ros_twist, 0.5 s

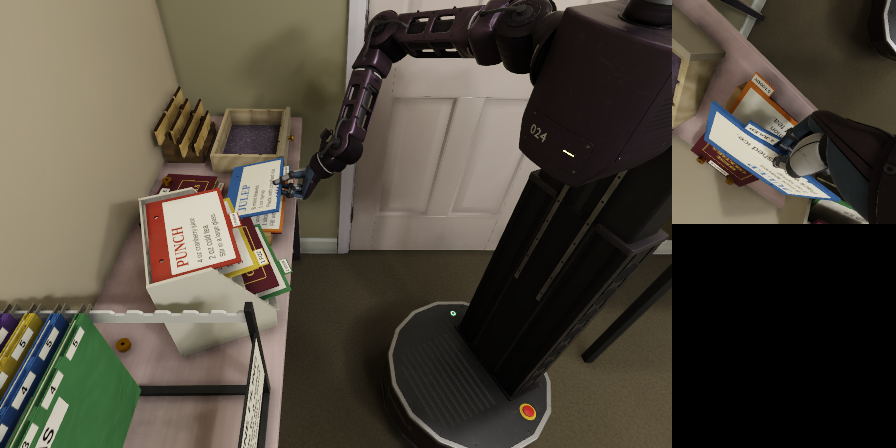R 464 -410 845, 91 -39 -12, -11 5 -99, 0, tips 12 34 104, 20 44 106, 5 45 105, -8 35 47, -18 35 42. Base. Camera 662 337 1466, -31 -64 -70, -91 41 3

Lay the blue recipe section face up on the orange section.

twist: {linear: {x: -0.002, y: 0.001, z: -0.039}, angular: {x: -0.02, y: -0.16, z: -0.02}}
gripper: {position: 0.000}
thumb: {thumb_x: 0.000, thumb_y: 0.000, thumb_z: 0.000}
index: {index_x: 0.000, index_y: 0.000, index_z: 0.000}
middle: {middle_x: 0.000, middle_y: 0.000, middle_z: 0.000}
ring: {ring_x: 0.000, ring_y: 0.000, ring_z: 0.000}
little: {little_x: 0.000, little_y: 0.000, little_z: 0.000}
cmd_vel: {linear: {x: 0.000, y: 0.000}, angular: {z: 0.000}}
